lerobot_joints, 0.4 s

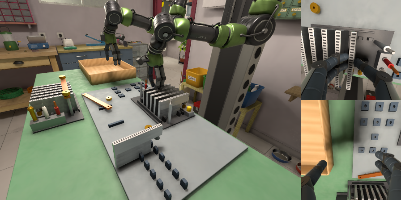R joints 3 14 90 -40 -95 -106, 556 -313 169, 0 0 -100, -12 99 0, 106, tips 0 -62 146, 12 60 147, -12 61 147. L joints -25 7 90 28 -83 115, 473 8 109, 1 16 -99, 0 -99 -16, 10, tips 0 14 146, 12 -13 147, -12 -13 147. Torso joints 824. Base. Camera 804 479 348, -48 -74 -47, -85 53 2
{"right_j1.pos": 2.7, "right_j2.pos": 13.6, "right_j3.pos": 90.0, "right_j4.pos": -39.6, "right_j5.pos": -94.5, "right_j6.pos": -105.9, "right_grip.pos": 84, "right_thumb_x.pos": 0.0, "right_thumb_y.pos": -62.4, "right_thumb_z.pos": 145.8, "right_index_x.pos": 11.5, "right_index_y.pos": 60.4, "right_index_z.pos": 146.6, "right_middle_x.pos": -11.5, "right_middle_y.pos": 61.3, "right_middle_z.pos": 147.2, "left_j1.pos": -24.7, "left_j2.pos": 7.1, "left_j3.pos": 89.8, "left_j4.pos": 27.6, "left_j5.pos": -83.4, "left_j6.pos": 114.7, "left_grip.pos": 8, "left_thumb_x.pos": 0.0, "left_thumb_y.pos": 14.4, "left_thumb_z.pos": 145.7, "left_index_x.pos": 11.5, "left_index_y.pos": -13.2, "left_index_z.pos": 146.8, "left_middle_x.pos": -11.5, "left_middle_y.pos": -13.1, "left_middle_z.pos": 146.6, "t1.pos": 823.6, "forward.pos": 0.0, "left.pos": 0.0, "turn_left.pos": 0.0}

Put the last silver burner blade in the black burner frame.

{"right_j1.pos": 2.7, "right_j2.pos": 13.6, "right_j3.pos": 90.0, "right_j4.pos": -39.6, "right_j5.pos": -94.5, "right_j6.pos": -105.9, "right_grip.pos": 56, "right_thumb_x.pos": 0.0, "right_thumb_y.pos": -43.6, "right_thumb_z.pos": 143.4, "right_index_x.pos": 11.5, "right_index_y.pos": 40.4, "right_index_z.pos": 142.3, "right_middle_x.pos": -11.5, "right_middle_y.pos": 42.7, "right_middle_z.pos": 145.7, "left_j1.pos": -24.7, "left_j2.pos": 7.1, "left_j3.pos": 89.8, "left_j4.pos": 27.6, "left_j5.pos": -83.4, "left_j6.pos": 114.7, "left_grip.pos": 12, "left_thumb_x.pos": 0.0, "left_thumb_y.pos": 16.7, "left_thumb_z.pos": 145.8, "left_index_x.pos": 11.5, "left_index_y.pos": -14.8, "left_index_z.pos": 146.6, "left_middle_x.pos": -11.5, "left_middle_y.pos": -15.5, "left_middle_z.pos": 146.6, "t1.pos": 823.6, "forward.pos": 0.0, "left.pos": 0.0, "turn_left.pos": 0.0}
